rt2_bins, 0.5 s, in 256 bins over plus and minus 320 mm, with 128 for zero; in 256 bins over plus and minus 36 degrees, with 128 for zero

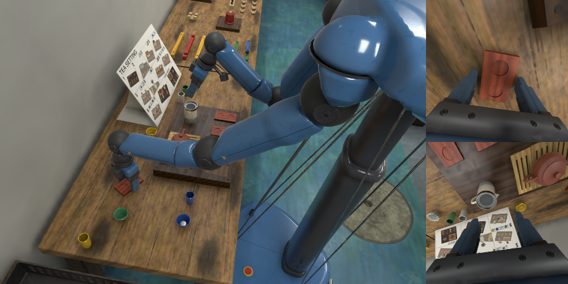R 516 -160 228, 30 5 -95, -1 100 5, 64. L 621 211 18, 0 0 -100, -94 35 0, 70. Base. Camera 162 761 985, 18 -66 -73, -94 -34 8

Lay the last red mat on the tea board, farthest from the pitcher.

0 128 128 128 128 128 128 81 128 128 128 128 128 128 121 128 128 128
